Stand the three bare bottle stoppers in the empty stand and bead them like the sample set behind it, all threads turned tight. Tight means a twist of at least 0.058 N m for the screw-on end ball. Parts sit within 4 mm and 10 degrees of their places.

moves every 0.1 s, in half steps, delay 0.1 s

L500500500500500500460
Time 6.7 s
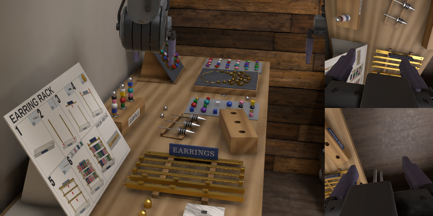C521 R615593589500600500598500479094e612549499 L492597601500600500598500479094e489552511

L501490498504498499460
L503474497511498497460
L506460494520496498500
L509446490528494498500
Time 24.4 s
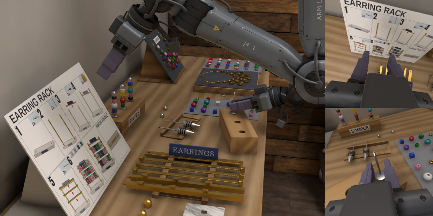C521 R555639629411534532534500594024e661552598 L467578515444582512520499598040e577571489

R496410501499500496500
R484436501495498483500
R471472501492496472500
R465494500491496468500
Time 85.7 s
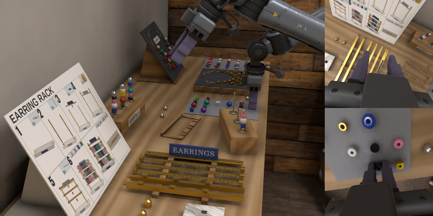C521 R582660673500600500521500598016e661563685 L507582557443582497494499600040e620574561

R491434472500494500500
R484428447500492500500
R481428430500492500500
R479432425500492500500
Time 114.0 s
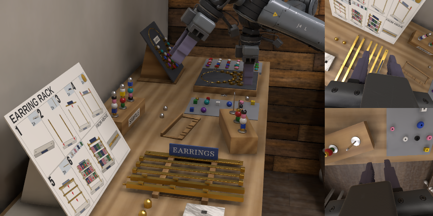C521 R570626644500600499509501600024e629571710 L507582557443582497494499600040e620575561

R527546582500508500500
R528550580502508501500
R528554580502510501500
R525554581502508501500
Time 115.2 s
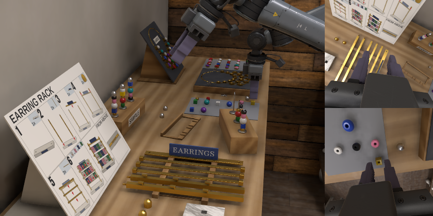C521 R584653683500600500521500598024e665560675 L507582557443582497494499600040e620574561

R500502500
R500514500
R498528499
R498530499
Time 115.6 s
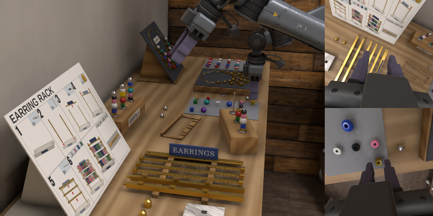C521 R584654683500600500521500598024e664560675 L507582557443582497494499600040e620574561

R501526498
R501516498
hold
hold
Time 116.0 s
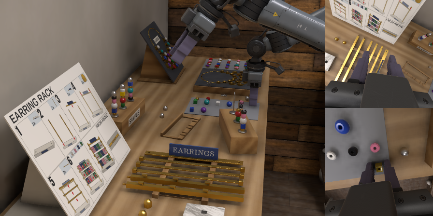C521 R584660683500600500521500598024e662561673 L507582557443582497494499600040e620574561

R500498500500500500485
hold
hold
hold
hold
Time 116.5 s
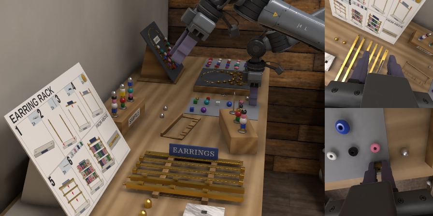C521 R584660683500600500521500598013e662561673 L507582557443582497494499600040e620574561

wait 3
R498474499500498500500
R497448492500496500500
R488434468500494500500
R478430442500492500500
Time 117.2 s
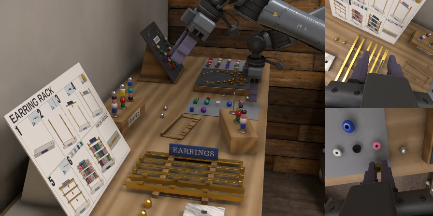C521 R583654682500600500519500598013e664560676 L507582557443582497494499600040e620574561

R471434423500490500500
R471438417500490500500
R472440415498490499500
R470440414498490499500
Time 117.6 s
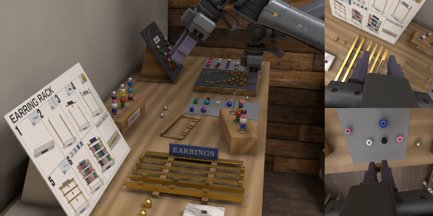C521 R578639667499600500513500599013e656564701 L507582557443582497494499600040e620574561

R469444412499492497500
R468448411499492497500
R466458404498490499500
R465468401500490500500
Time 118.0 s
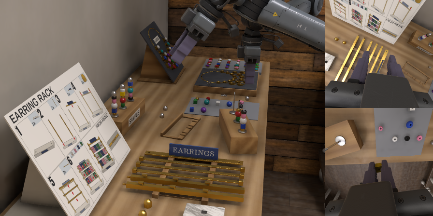C521 R572627648500600500506500600013e630570713 L506582557443582497494499600040e620574561

R464480399500490500500
R463490398498490499500
R466496399498492499500
R467498407499496502500
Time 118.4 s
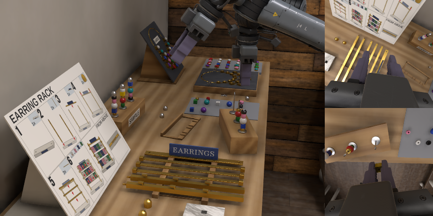C521 R564622626501600500498500600013e613574698 L507582557443582497494500600040e620574561

R476506430499498502500
R486512459
R495508482
R498502495
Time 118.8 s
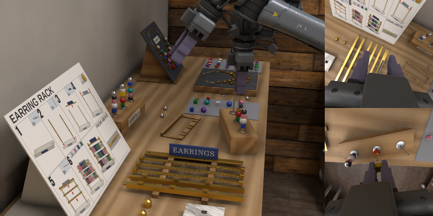C521 R559623610500600500496500600013e607575684 L507582557443582497494500600040e620574561

R499500502500498500500
R499500502
hold
R500502500
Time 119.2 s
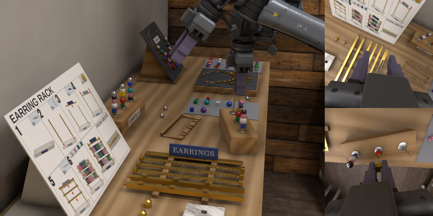C521 R558623609500600500495500600013e607575683 L507582557443582497494499600040e620574561

R502514501
R502526501
R503526499
R501520498
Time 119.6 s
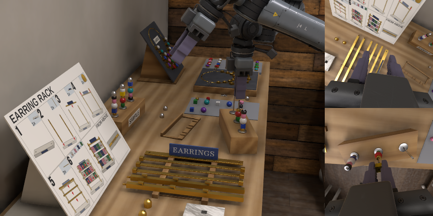C521 R559627610500600500495500600013e608575682 L507582557443582497494499600040e620574561

R498524499
R500530500
R500528500
R502522501500500500510
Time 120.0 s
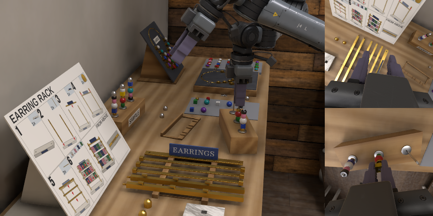C521 R559633609500600500495500600013e611575681 L507582557443582497494499600040e620574561

R500512500
R500504500
hold
hold
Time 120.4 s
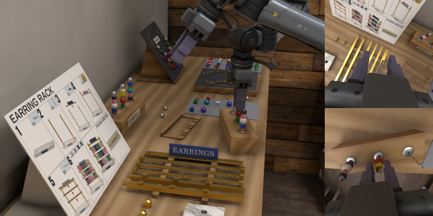C521 R559635609500600500495500600023e612575680 L507582557443582497494499600040e620574561

hold
R500474500500502500500
R499450506500506500503
R503446532500508500500
R512454562500510500500
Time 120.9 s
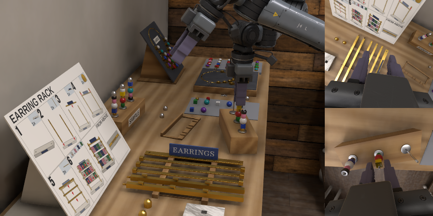C521 R559630610500600500497500600023e610575682 L507582557443582497494499600040e620574561

R518472587500510500500
R519492599500510500500
R520508603501512498500
R518518602501512498500
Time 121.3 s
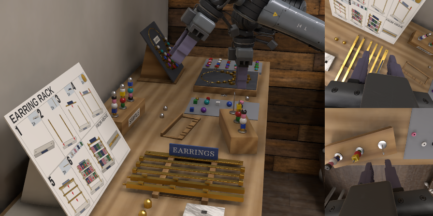C521 R562623627500600499505501600026e614574698 L507582557443582497494499600040e620574561

R517532595500510500500
R517546589502510501500
R514562576502512501500
R510574570502510501500
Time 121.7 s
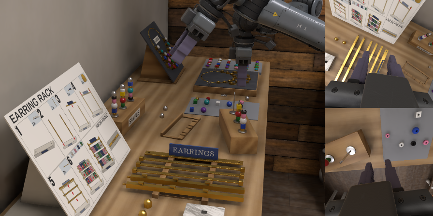C521 R566630649500600499513500599026e632572706 L507582557443582497494499600040e620574561

R512580562500508500500
R510578555500506500500
R509564535502504501500
R503546517
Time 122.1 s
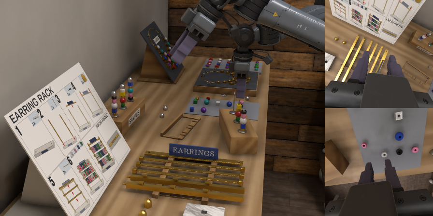C521 R568647663501600499520501598026e649569691 L507582557443582497494499600040e620574561

R499524506
R500508500
hold
hold
